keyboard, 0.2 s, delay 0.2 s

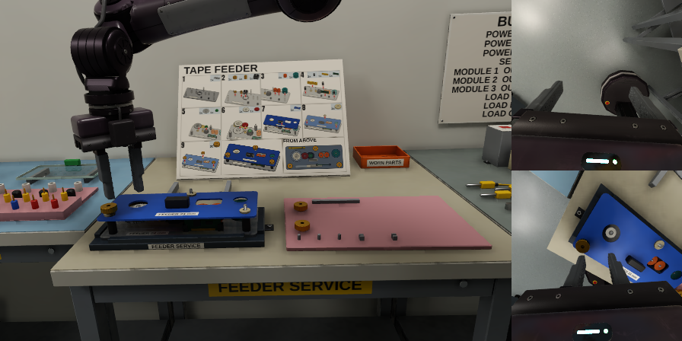R -221 210 577, 0 100 1, 79 0 61, 36. L -430 150 268, 0 100 0, 65 0 76, 110. Base. Camera 307, -1 31 95, 100 4 0

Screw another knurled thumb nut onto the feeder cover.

R> d24 s1 q11
